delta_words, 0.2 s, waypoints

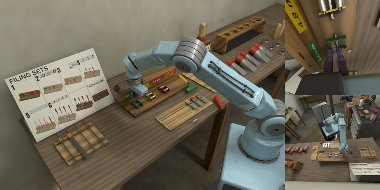R -46 746 901, 1 100 0, 65 -1 -76, 11. Camera 819, -1 63 77, 100 1 0

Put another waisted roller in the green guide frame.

R left 5 down 8 away 4 tipaway 0 close 11
